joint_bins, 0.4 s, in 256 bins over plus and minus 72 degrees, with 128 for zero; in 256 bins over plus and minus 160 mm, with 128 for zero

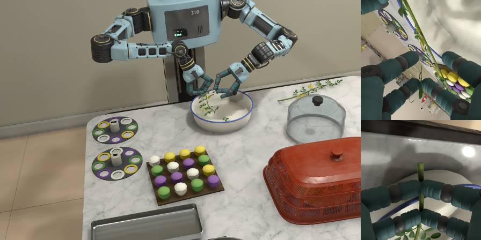R joints 90 38 -98 126 73 -61 -7, 386 0 815, 20 37 -91, -19 92 33, 0, tips 19 -6 109, 19 6 109, -19 6 109, -19 -6 109. L joints 50 42 -46 100 102 -64 -87, 501 35 895, 8 -85 -53, 63 45 -64, 25, tips 19 31 131, 19 -10 131, -19 -8 130, -19 8 131. Torso joints 569. Base. Camera 1951 -305 1786, -82 10 -57, 18 98 -9

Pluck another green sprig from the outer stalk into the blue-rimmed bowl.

128 128 128 128 128 128 128 1 128 128 128 128 128 128 128 128 128 128 128 128 133 131 121 122 124 119 168 57 128 128 128 128 128 128 128 128 128 128 128 128 128 128 128 128
